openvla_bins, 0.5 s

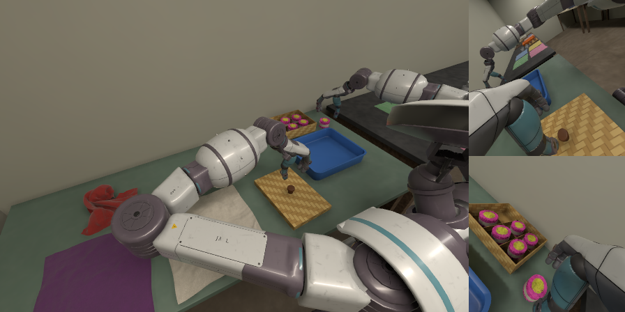R 538 -256 1293, 5 75 65, -64 -47 60, 84, tips 21 6 153, 30 110 154, 5 110 155. L 235 62 879, 6 76 65, -89 34 -32, 62, tips 21 -17 153, 30 -99 155, 6 -99 155. Base. Camera 773, -5 -76 -65

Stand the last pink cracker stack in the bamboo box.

128 146 143 129 143 141 180 128 128 128 128 128 128 128 128 128 128 128 128 128 128 128 133 128 128 128 128 128 128 128 128 128 128 128 128
